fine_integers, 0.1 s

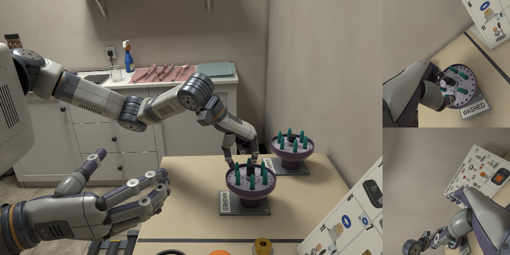R 492 -212 323, 47 87 15, 88 -47 -6, 96, tips 15 -12 123, 21 106 124, 4 106 125, -13 107 122, -28 104 102. L 676 98 133, 1 1 -100, -100 -5 -1, 21, tips 15 -22 124, 16 -73 127, 6 -44 74, -10 -40 66, -21 -39 59. Camera 628 -562 543, -10 90 -42, 99 8 -7
49169,-21188,32258,-14420,-7957,-16072,9600,1492,-1201,12307,2112,10563,12425,393,10632,12533,-1256,10667,12163,-2815,10435,10223,67638,9761,13337,-22602,21586,-56,2093,1502,-2229,12430,1624,-7266,12726,636,-4378,7415,-977,-4024,6580,-2131,-3891,5939

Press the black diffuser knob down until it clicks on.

49117,-21199,32294,-14415,-7966,-16076,9600,1492,-1200,12307,2112,10562,12425,393,10631,12533,-1256,10666,12164,-2815,10434,10224,68337,9718,13937,-22667,21667,65,2109,1489,-2246,12428,1524,-7266,12626,631,-4392,7429,-983,-4031,6568,-2103,-3898,5901
